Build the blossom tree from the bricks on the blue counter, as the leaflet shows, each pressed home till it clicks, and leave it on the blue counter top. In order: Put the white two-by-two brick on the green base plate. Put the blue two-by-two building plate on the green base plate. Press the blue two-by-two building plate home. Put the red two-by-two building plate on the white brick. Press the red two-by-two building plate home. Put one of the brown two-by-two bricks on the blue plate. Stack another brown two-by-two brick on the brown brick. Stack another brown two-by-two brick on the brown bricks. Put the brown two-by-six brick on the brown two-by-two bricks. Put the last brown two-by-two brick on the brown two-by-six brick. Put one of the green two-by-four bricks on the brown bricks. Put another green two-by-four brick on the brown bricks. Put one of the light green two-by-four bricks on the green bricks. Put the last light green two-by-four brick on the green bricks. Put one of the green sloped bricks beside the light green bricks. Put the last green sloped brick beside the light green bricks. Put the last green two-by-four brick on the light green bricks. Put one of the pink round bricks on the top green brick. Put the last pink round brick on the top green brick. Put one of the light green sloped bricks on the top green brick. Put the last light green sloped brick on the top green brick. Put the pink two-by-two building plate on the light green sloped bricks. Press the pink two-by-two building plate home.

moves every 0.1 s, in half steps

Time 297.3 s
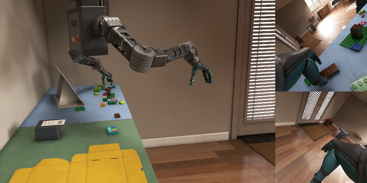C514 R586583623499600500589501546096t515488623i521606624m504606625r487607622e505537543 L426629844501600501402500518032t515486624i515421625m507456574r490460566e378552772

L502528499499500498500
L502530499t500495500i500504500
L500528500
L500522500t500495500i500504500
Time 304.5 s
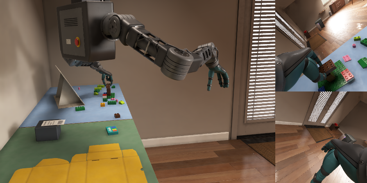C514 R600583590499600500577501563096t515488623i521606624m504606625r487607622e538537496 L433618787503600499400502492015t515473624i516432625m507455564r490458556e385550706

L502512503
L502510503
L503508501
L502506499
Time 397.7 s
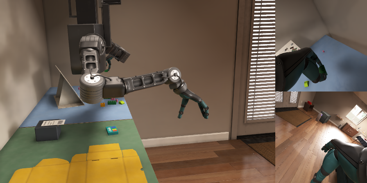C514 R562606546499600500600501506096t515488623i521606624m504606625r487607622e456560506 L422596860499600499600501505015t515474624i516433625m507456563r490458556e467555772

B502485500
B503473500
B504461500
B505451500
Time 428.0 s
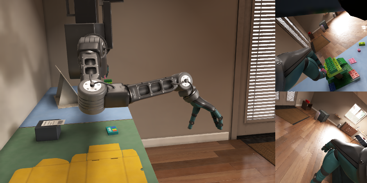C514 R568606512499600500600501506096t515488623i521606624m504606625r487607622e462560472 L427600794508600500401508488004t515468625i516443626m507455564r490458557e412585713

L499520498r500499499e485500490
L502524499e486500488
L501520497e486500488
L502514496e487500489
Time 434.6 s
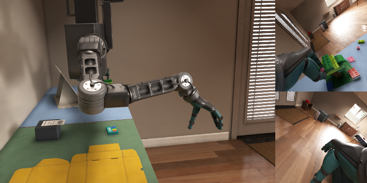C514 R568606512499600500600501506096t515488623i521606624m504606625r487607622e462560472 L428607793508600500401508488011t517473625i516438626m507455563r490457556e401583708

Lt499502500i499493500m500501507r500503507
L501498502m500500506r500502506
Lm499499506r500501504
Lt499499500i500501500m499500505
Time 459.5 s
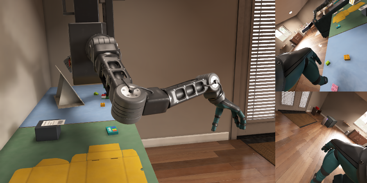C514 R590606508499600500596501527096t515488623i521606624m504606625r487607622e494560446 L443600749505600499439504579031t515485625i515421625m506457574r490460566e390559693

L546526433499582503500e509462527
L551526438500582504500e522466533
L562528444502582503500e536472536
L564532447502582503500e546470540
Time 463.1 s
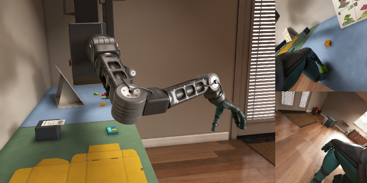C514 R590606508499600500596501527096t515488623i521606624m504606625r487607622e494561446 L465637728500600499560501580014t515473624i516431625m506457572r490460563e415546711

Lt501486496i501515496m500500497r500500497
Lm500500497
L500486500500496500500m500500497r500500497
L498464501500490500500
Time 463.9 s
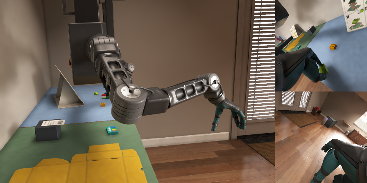C514 R590606508499600500596501527096t515488623i521606624m504606625r487607622e494560446 L465627729500600499546501589014t515473624i515431625m507457565r490459557e412539712

L492470507500466500500
L492460514500454500500
L487450522500438500500m500499499r499499499
L480448529498424501500
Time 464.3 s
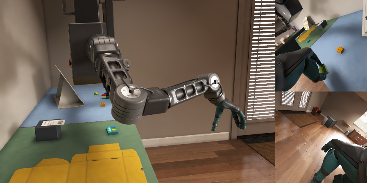C514 R590606508499600500596501527096t515488623i521606624m504606625r487607622e494560446 L464621731501600498521501598014t515473624i515431625m507456564r490458556e403547706

L477450535498420501500e450530465
L479456539498418501500e457534463
L477458540500418500500
L476464538498418501500
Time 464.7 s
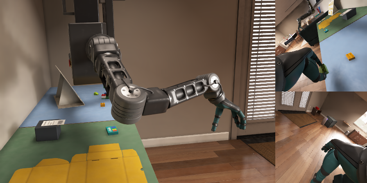C514 R590606508499600500596501527096t515488623i521606624m504606625r487607622e494560446 L459610739501600498459502591015t515473624i515431625m507455563r489457556e394554698

L476468541499420503500
L477470542501420502500
L477472542500420500500e463516462
L474474542500418500500e472530458
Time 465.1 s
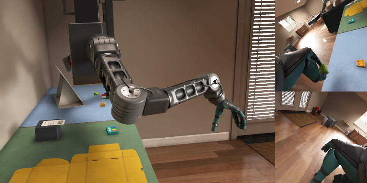C514 R590606508499600500596501527096t515488623i521606624m504606625r487607622e494560446 L454604747501600499417502555015t515473624i515431625m507455563r489457556e387559691

L475476543500418500500e481538458
L477476542500418500500
L475478543500420500500
L471478545500420500500
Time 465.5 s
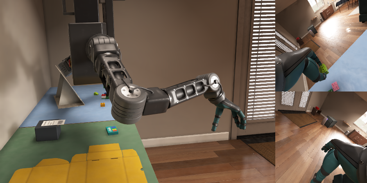C514 R590606508499600500596501527096t515488623i521606624m504606625r487607622e494560446 L449599756502600499400502502015t515473624i515431625m507455563r489457556e383564683

L472478547500420500500
L474480546500418500500
L472480547500418500500
L471480548500418500500e504518488
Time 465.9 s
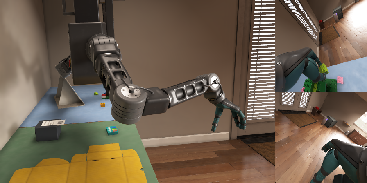C514 R590606508499600500596501527096t515488623i521606624m504606625r487607622e494560446 L443595765502600500415501448015t515473624i515431625m507455563r489457556e380566678

L471478553501420502500e513518499
L472480554500420500500
L467482557500418500500
L465490559500420500500
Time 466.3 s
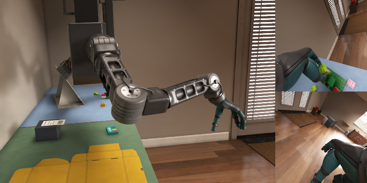C514 R590606508499600500596501527096t515488623i521606624m504606625r487607622e494560446 L436591776502600500456501410015t515473624i515431625m507455563r489457556e382568679

L467498557501426502500
L477514542499444503500t500486496r500499500
L488528523499468503500
L497530507499486503500
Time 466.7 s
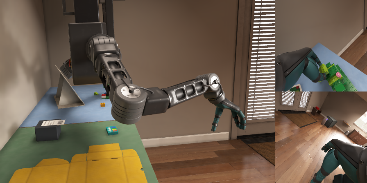C514 R590606508499600500596501527096t515488623i521606624m504606625r487607622e494560446 L431592785501600501494501400015t515473624i515431625m507455563r489457555e386568684

L500518500500496500500
hold
hold
hold
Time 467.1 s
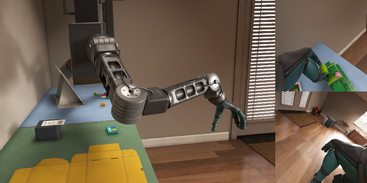C514 R590606508499600500596501527096t515488623i521606624m504606625r487607622e494560446 L431595785501600501496501400015t514473624i515431625m507455563r489456556e386568683

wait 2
L497508499501500502500
L496516500501498502500
L496524500e495500496
L498526501
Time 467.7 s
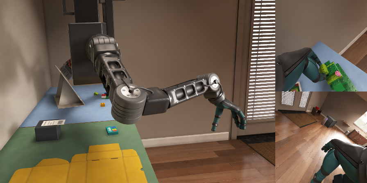C514 R590606508499600500596501527096t515488623i521606624m504606625r487607622e494560446 L431597785500600501496501400015t514473624i515431625m507455563r489456556e386569682

L498520501
L498514504
L498512504
L497512502
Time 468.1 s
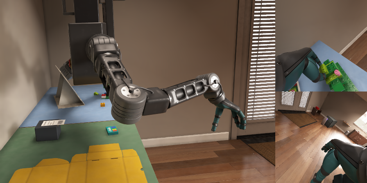C514 R590606508499600500596501527096t515488623i521606624m504606625r487607622e494560446 L430601786500600501496501400015t514473624i515431625m507455563r489456556e386569682

hold
hold
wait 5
L499508498t502476492i504524492m500500501r500501501
L498514497t504464485i506535485
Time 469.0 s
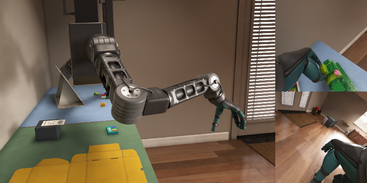C514 R590606508499600500596501527096t515488623i521606624m504606625r487607622e494560446 L430601786500600501496501400014t515472624i515432625m507455563r489457556e386570682

L499518494t504463484i507537484
L498522492i506537483m500500499
L499522491r500499499
L498524489
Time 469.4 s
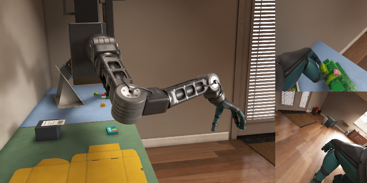C514 R590606508499600500596501527096t515488623i521606624m504606625r487607622e494560446 L430602786500600502496502400013t515471624i516432625m507455563r489457556e386570681

L498524489
Lt505463483
L497524490
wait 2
L499518494t502481494i502520494
L500510496t499500500i500501500
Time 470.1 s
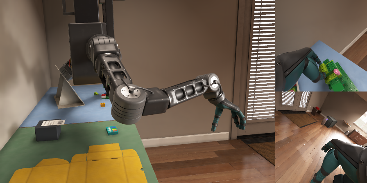C514 R590606508499600500596501527096t515488623i521606624m504606625r487607622e494560446 L430602786501600503496503400013t515471624i516431625m507455563r489456555e386571681

L499504498t500502500i500498500
L500500500t500504500i501496500
L500496500t500511500i500493500m500501503r500501502
L501492502t500506500i500497500m500501505r500502504
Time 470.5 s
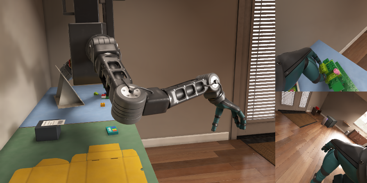C514 R590606508499600500596501527096t515488623i521606624m504606625r487607622e494560446 L430603785500600501496501400019t515474624i516427625m507455563r489456556e386570682

L501472502t500509500i499494500m500500506r500501505
L494456506i499497500m500500506r500501505
L465464524500504500500m500500506r501501505
L432492546500508500500r501501504
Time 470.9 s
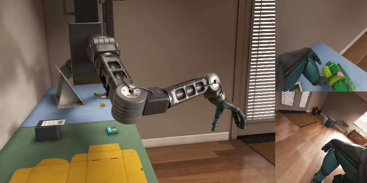C514 R590606508499600500596501527096t515488623i521606624m504606625r487607622e494560446 L428596787500600501495501400031t515485624i515421625m507456571r490459562e386568683

L411528558500512500500m500500503r500501503e498482513
L411558561501514502500
L419586556501514502500
L434602545501514502500r500500501
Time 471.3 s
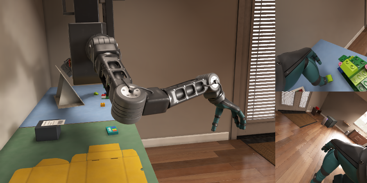C514 R590606508499600500596501527096t515488623i521606624m504606625r487607622e494560446 L410606799500600501486501401032t515485624i515421625m507456574r490460565e387565687

L455606530500512500500
L474598518503510501500
L491578508503506501500
L497554502
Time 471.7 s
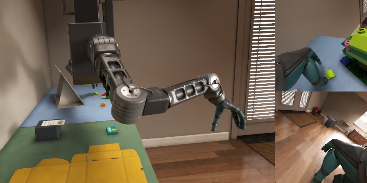C514 R590606508499600500596501527096t515488623i521606624m504606625r487607622e494560446 L404625803500600501480501402032t515485624i515421625m507456574r490460566e393567690

L500526500
L500510500
hold
hold
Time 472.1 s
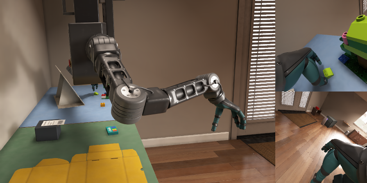C514 R590606508499600500596501527096t515488623i521606624m504606625r487607622e494560446 L404628803500600502479502402032t515485624i515421625m507456574r490460566e394568690

hold
L501510502
L503520501
L504528500
L503530501t500495500i500505500
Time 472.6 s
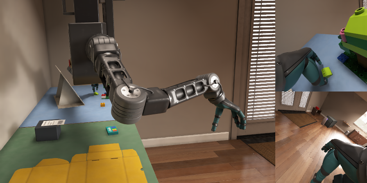C514 R590606508499600500596501527096t515488623i521606624m504606625r487607622e494560446 L404631803500600502479501402032t515485624i515421625m507456574r490460566e396569691

L501528502
L501522502i500505500
L500514500t500497500i500505500
L500510500t500497500i500505500
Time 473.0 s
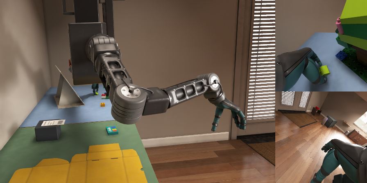C514 R590606508499600500596501527096t515488623i521606624m504606625r487607622e494560446 L404636804500600502480502402024t515480624i515427625m507456574r490460566e398570692

Li500505500
Lt500497500i500505500
Lt500497500i500505500
Lt500497500i500505500
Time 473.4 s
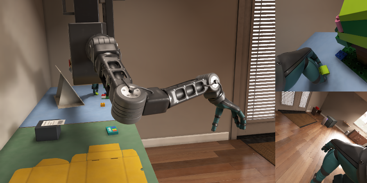C514 R590606508499600500596501527096t515488623i521606624m504606625r487607622e494560446 L404637803500600502480502402018t515477624i515433626m507456574r490460566e398570692

Lt500499500i500502499
Lt500494499i501507498m500500498r500500499
Lt501488498i502512497m500500497r500500497
Lt501486497i502513497m500500497
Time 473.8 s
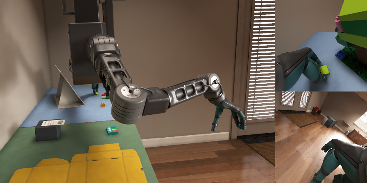C514 R590606508499600500596501527096t515488623i521606624m504606625r487607622e494560446 L404637803500600502480502402017t515477624i515435625m507456572r490460564e398570692

Lt501485497i502513497m500500497r500500497
L500488500t501485497i502514496m500500497r500500497
L500468500m500500497
L500444500m500500497r500500497
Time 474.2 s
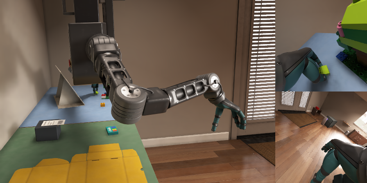C514 R590606508499600500596501527096t515488623i521606624m504606625r487607622e494560446 L404633803500600502480502402016t515476624i515435625m507456568r490460561e397570691

L500426500
L500426500497500499500m500500497r500499497
L500442500
L501466502m500500497r500499498
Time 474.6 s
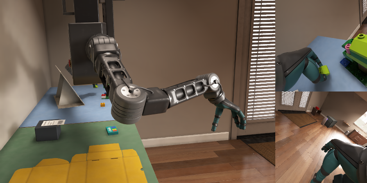C514 R590606508499600500596501527096t515488623i521606624m504606625r487607622e494560446 L404620803500600501479501402016t515476624i515435625m507456565r490459558e393566690

L500486500
hold
L500500500t502485497m500499499r500499499
hold
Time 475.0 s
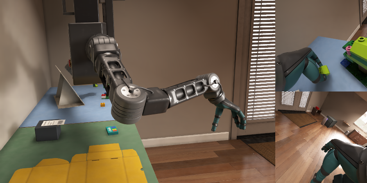C514 R590606508499600500596501527096t515488623i521606624m504606625r487607622e494560446 L404619803500600501479500402016t515476624i515435625m507455563r490458556e392566690

B500499500
B499491500
B497476500
B496462500
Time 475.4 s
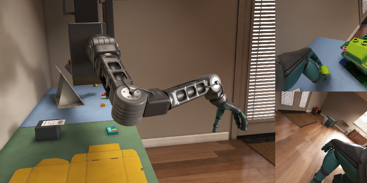C514 R590607503499600500596501527096t515488623i521606624m504606625r487607622e495560443 L405618799500600501479501402016t515476624i515435625m507455563r490457556e393566687

B496457500
B496465500
B497481500
hold
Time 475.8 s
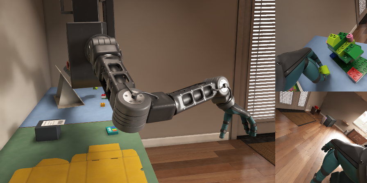C514 R593606489499600500596501527096t515488623i521606624m504606625r487607622e497560429 L407619785500600500480500402016t515476624i515435625m507455563r490457556e395566673

hold
hold
hold
hold
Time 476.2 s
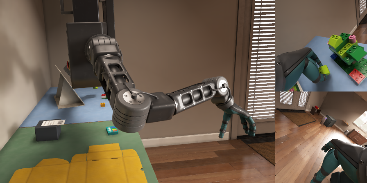C514 R592606491499600500596501527096t515488623i521606624m504606625r487607622e497560429 L407619786500600501479500402016t515476624i515435625m507455563r490457556e395566673

hold
hold
hold
L502470499500498500500
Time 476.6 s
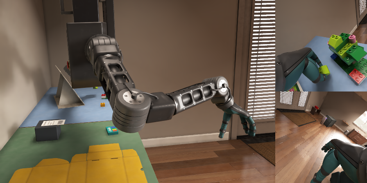C514 R593606491499600500596501527096t515488623i521606624m504606625r487607622e497560429 L407619786500600500480500402016t515476624i515435625m507455563r490457556e395566673

L507434500500496500500
L522392501501492502500
L541374498501488502500
L578382497501488502500
